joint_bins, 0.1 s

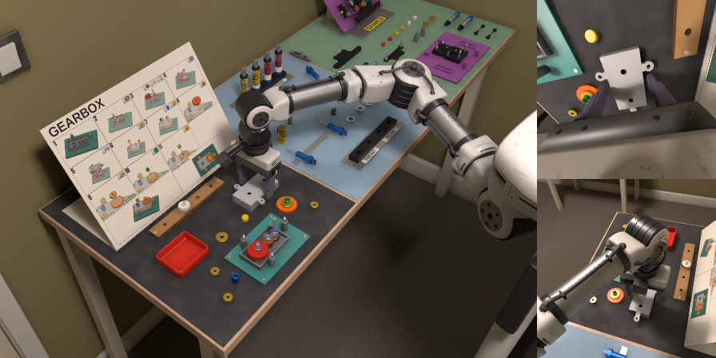R joints 19 100 -88 93 100 -92 -28, 714 258 29, 0 0 -100, 98 21 0, 68. Torso joints 513. Camera -7 815 952, 55 -45 -70, -64 -77 0

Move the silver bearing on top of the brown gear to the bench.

126 134 131 130 134 126 133 66 127
